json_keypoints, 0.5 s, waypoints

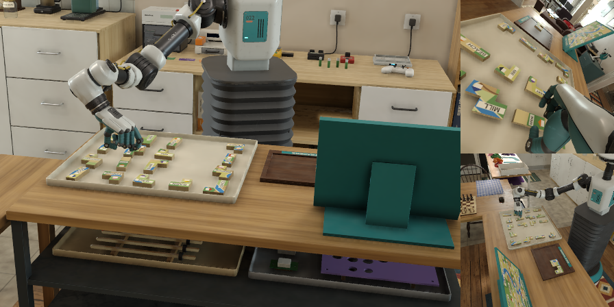R 516 -485 47, 0 1 -100, 44 90 1, 23, tips 16 20 107, 17 73 107, 6 44 74, -10 40 66, -21 39 60. Base. Camera 2295 -496 708, -92 17 -35, 17 98 3
{"arm": {"points": [516.2, -486.5, 167.1, 506.6, -504.6, 46.9, 525.5, -465.6, 47.4], "thumb": [16.2, 20.3, 106.6], "index": [16.6, 73.4, 107.2], "middle": [6.1, 43.6, 74.0], "ring": [-10.1, 40.5, 65.7], "little": [-21.0, 39.3, 59.5]}, "base": [0.0, 0.0, 0.000]}

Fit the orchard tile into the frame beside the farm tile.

{"arm": {"points": [507.5, -479.0, 174.3, 498.9, -498.0, 54.2, 517.8, -458.9, 54.5], "thumb": [16.2, 20.1, 106.6], "index": [15.9, 73.6, 107.3], "middle": [6.1, 43.7, 74.1], "ring": [-10.1, 40.5, 65.8], "little": [-20.7, 39.3, 59.6]}, "base": [-3.9, -75.6, 0.019]}
